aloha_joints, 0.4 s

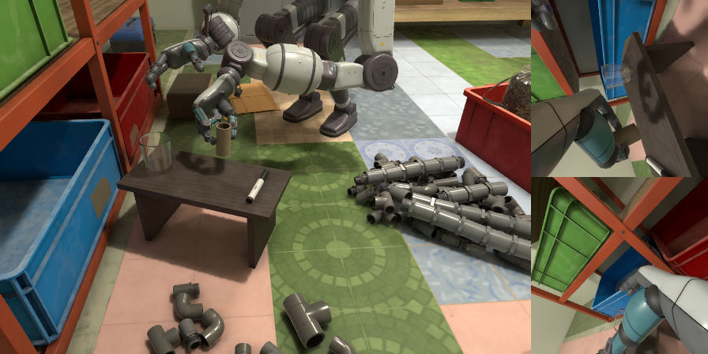R joints 46 26 -37 123 -31 -48 146, 735 -23 412, 68 71 -19, 67 -71 -22, 119, tips 21 -14 152, 30 130 154, 6 130 155. L joints 51 16 -34 110 -43 -71 -10, 760 177 299, 38 80 -47, -89 46 6, 17, tips 22 -32 152, 23 -82 155, 9 -56 78. Torso joints 23. Camera 1342 839 783, -62 -54 -58, -66 75 0
[0.893, 0.275, -0.591, 1.917, -0.742, -1.231, -0.179, 0.14, 0.022, -0.032, 0.152, 0.023, -0.082, 0.155, 0.009, -0.056, 0.078, 0.806, 0.449, -0.647, 2.143, -0.542, -0.840, 2.543, 1.00, 0.021, -0.014, 0.152, 0.030, 0.130, 0.154, 0.006, 0.130, 0.155, 0.023]

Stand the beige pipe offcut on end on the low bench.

[0.891, 0.255, -0.606, 1.821, -0.759, -1.214, -0.154, 0.02, 0.026, -0.057, 0.145, 0.027, -0.056, 0.146, 0.009, -0.056, 0.078, 0.806, 0.450, -0.647, 2.144, -0.541, -0.839, 2.543, 1.00, 0.021, -0.014, 0.152, 0.030, 0.130, 0.154, 0.006, 0.130, 0.155, 0.022]
